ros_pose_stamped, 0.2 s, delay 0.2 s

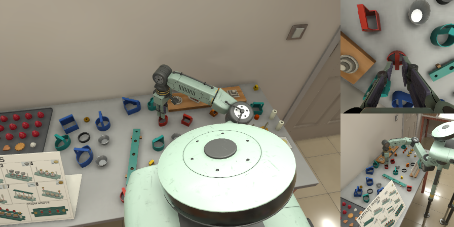R 706 20 82, 0 1 -100, -71 71 1, 23. Base. Camera -55 132 969, 64 -13 -76, -18 -98 1
pose: {position: {x: 0.7055, y: 0.0200, z: 0.0819}, orientation: {x: 0.384, y: -0.924, z: -0.003, w: 0.000}}
gripper: {position: 0.0229}
base: {forward: 0.0000, left: 0.0000, turn_left: 0.000}

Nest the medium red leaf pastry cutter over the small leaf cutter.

pose: {position: {x: 0.7052, y: 0.0196, z: 0.0660}, orientation: {x: 0.382, y: -0.924, z: 0.000, w: 0.002}}
gripper: {position: 0.0099}
base: {forward: -0.0002, left: -0.0001, turn_left: 0.000}
